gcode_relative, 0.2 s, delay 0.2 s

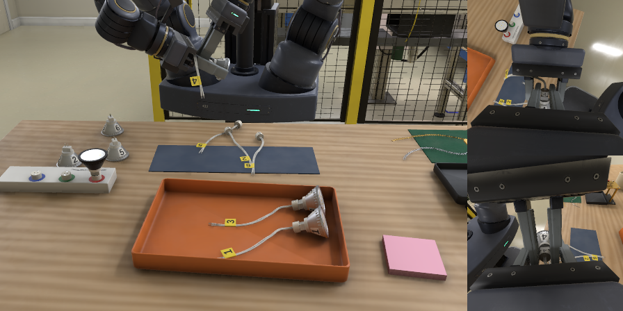R 432 17 150, -37 79 -49, 91 42 0, 48. L 446 -11 179, 22 -46 -86, -91 -41 -1, 16. Camera 1336 219 450, -86 -16 -48, -18 98 0

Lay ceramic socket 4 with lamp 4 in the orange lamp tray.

T1 G91 G1 X0.0 Y0.0 Z0.0 A0.0 B0.0 C0.0 S38.5
T2 G91 G1 X0.4 Y-1.5 Z1.3 A0.6 B-1.0 C-1.5 S0.2
